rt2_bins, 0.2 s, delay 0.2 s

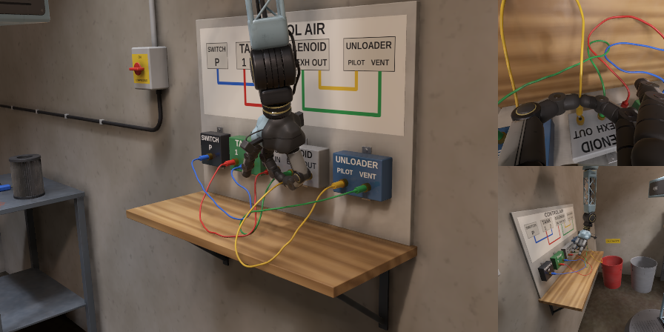R 577 -357 124, 34 9 -93, 38 90 23, 0, tips 0 -13 158, 30 102 173, 0 7 161, -30 101 173. Camera -527 -886 433, 85 48 -21, 48 -88 -3

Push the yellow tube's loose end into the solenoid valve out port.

0 132 126 128 127 130 129 255 128 128 128 128 128 128 128 128 128 128 129 128
